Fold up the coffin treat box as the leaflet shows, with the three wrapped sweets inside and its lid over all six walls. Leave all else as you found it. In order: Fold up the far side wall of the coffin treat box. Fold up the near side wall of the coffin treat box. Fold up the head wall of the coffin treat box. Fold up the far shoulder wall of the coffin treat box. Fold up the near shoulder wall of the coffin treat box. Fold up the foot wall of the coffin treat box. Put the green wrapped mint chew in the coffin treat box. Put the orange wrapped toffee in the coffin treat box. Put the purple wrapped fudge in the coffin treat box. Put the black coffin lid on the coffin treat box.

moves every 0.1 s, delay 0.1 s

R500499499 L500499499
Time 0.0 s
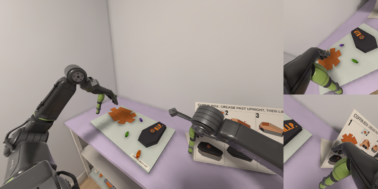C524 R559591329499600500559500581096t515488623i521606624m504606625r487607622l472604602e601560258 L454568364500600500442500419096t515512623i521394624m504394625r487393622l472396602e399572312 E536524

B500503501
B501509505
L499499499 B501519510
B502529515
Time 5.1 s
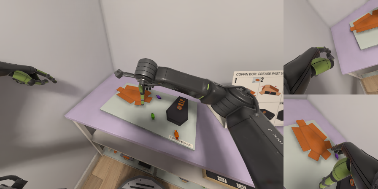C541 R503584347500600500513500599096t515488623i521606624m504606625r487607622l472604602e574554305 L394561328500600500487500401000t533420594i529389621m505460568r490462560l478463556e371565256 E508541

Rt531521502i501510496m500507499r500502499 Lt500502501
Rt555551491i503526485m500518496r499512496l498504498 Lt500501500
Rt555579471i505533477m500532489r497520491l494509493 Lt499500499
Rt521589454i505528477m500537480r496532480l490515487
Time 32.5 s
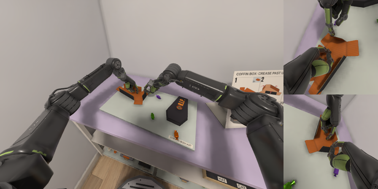C541 R515600359502600497448504585000t533578595i529610621m505541564r490538559l478537554e591556297 L479607379479597488414476455000t532422594i529391621m506460563r490463559l478463555e424568316 E508541

R476502456507516498500e491503504 L508497500501504499500
R476507459507516498500 L509498500501505498500
R477514463507516498500 L509498500500505498500
R485520475505512498500 L508498499500504499500
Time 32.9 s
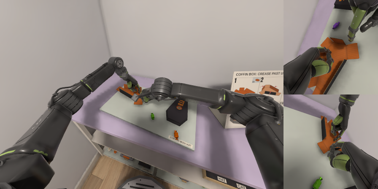C541 R506602342506600507468495595000t533578595i529610621m505541564r490538559l478537554e585559300 L482606379480598490411478461000t532422594i529391621m506460563r490463559l478463555e427568317 E508541

R493521489503508499500 L507497499501503500500
R498515497
hold
L500499499
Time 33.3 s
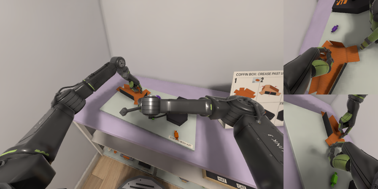C541 R503609337508599510478492597000t533578595i529610621m505541564r490538559l478537554e582562301 L485606379480598491409478464000t532422594i529391621m506460563r490463559l478463555e428568317 E508541

hold
R501500500 L500500499
R503508501 L501507500500500499500
R504516503501500500500 L501514501
R504514505 L500517500
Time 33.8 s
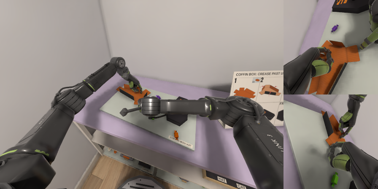C541 R503611338508599510478492597000t533578595i529610621m505541564r490538559l478537554e582563301 L485607380481598491409479464000t532422594i529391621m506460563r490463559l478463555e428569317 E508541

R503506507 L499514499
R501500507 L498510498i500499500
R501500508
R501496507i500503499 L500509499
